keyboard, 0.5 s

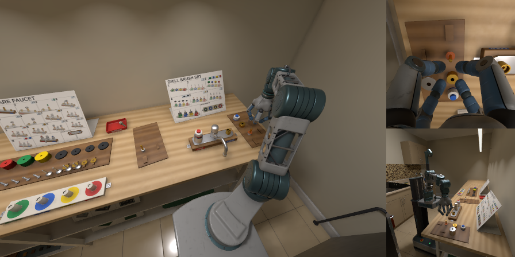R 374 537 575, 0 100 -1, -88 0 48, 32, tips 0 -26 157, 25 0 157, 0 26 157, -25 0 158. Base. Head -16 47. Camera 683, 0 73 68, 100 0 0

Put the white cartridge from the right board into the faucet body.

> d1 f48 w1
